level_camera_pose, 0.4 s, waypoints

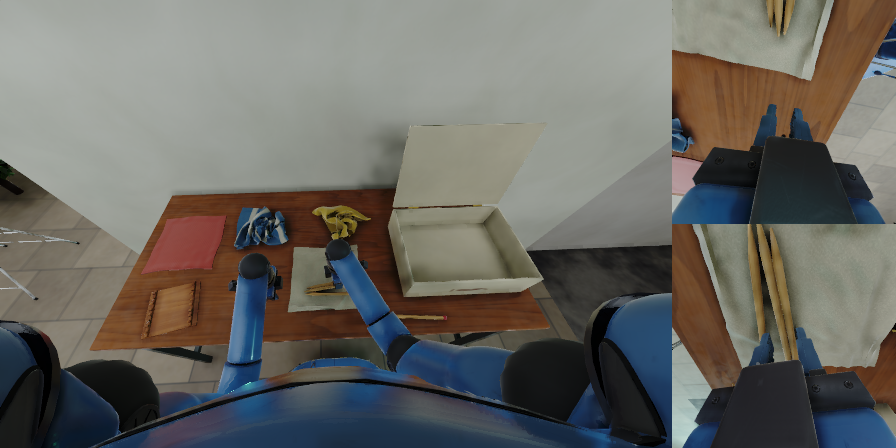R 6 812 334, 0 100 0, -19 0 98, 35. L -213 759 271, 0 100 5, 5 5 -100, 23. Base. Camera 858, 0 80 60, 100 0 0
R502703334500600500481500598035 L447690318500600505505505400023 B500500500

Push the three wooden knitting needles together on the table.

R502709334
